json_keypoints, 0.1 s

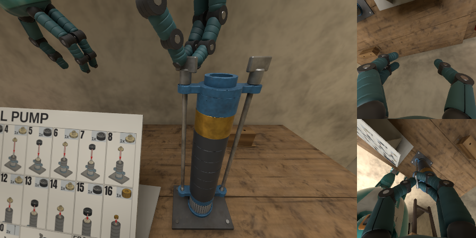R 365 -8 352, 1 1 -100, 64 -77 0, 0, tips 0 -8 144, 12 7 146, -12 9 147. L 503 242 333, 35 -15 -93, 37 93 -1, 74, tips 0 46 145, 12 -45 146, -12 -45 147. Base. Head 0 29. Camera 199 0 352, 88 0 -48, 0 -100 0
{"right": {"points": [364.0, -8.9, 472.0, 358.4, 0.0, 352.0, 371.2, -15.5, 352.0], "thumb": [0.0, -8.2, 144.5], "index": [11.5, 7.3, 145.8], "middle": [-11.5, 9.3, 147.1]}, "left": {"points": [460.8, 259.9, 444.0, 520.0, 285.5, 332.4, 485.2, 198.1, 333.6], "thumb": [0.0, 46.2, 145.4], "index": [11.5, -45.0, 146.4], "middle": [-11.5, -45.0, 146.6]}, "base": [0.0, 0.0, 0.000], "head": [-0.001, 0.504]}

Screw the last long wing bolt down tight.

{"right": {"points": [363.5, -9.7, 473.0, 358.8, 1.3, 353.1, 368.4, -16.2, 352.8], "thumb": [0.0, 21.4, 124.8], "index": [11.5, -15.8, 132.9], "middle": [-11.5, -19.9, 130.7]}, "left": {"points": [460.6, 259.5, 444.2, 519.9, 285.4, 332.6, 484.9, 197.4, 333.7], "thumb": [0.0, 46.5, 145.4], "index": [11.5, -45.3, 146.4], "middle": [-11.5, -45.1, 146.5]}, "base": [0.0, -0.1, 0.000]}
